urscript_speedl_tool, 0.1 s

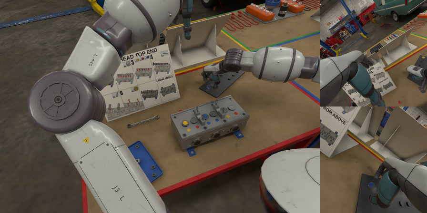R 220 728 816, 1 100 0, -43 1 90, 12, tips 24 35 133, 26 81 135, 9 54 93. L 43 314 686, 0 100 0, 33 0 -95, 119, tips 22 14 152, 30 -130 154, 6 -130 154. Base. Camera 752, -7 73 68, 100 9 0

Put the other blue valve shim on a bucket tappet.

speedl(in_tool([0.002, -0.001, 0.019, 0.00, 0.00, 0.00]), a=5) # right
rq_move(227) # right
set_thumb([0.000, 0.000, 0.000]) # right
set_index([0.000, 0.000, 0.000]) # right
set_middle([0.000, 0.000, 0.000]) # right
speedl(in_tool([0.000, 0.000, 0.000, 0.00, 0.00, 0.00]), a=5) # left
rq_move(0) # left
set_thumb([0.000, 0.000, 0.000]) # left
set_index([0.000, 0.000, 0.000]) # left
set_middle([0.000, 0.000, 0.000]) # left
set_base([0.000, 0.000, 0.00])
